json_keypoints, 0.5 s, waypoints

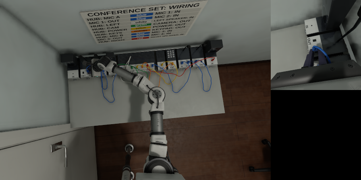R 775 436 66, -4 58 -81, 99 13 4, 15. Base. Camera 489 109 1319, 13 1 -99, 4 -100 0
{"arm": {"points": [779.6, 366.2, 163.3, 757.2, 433.9, 65.3, 791.9, 438.6, 66.8]}, "base": [0.0, 0.0, 0.000]}

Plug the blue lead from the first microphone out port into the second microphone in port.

{"arm": {"points": [781.1, 366.9, 160.8, 765.8, 435.8, 63.3, 785.7, 438.5, 64.1]}, "base": [0.5, 0.5, 0.000]}
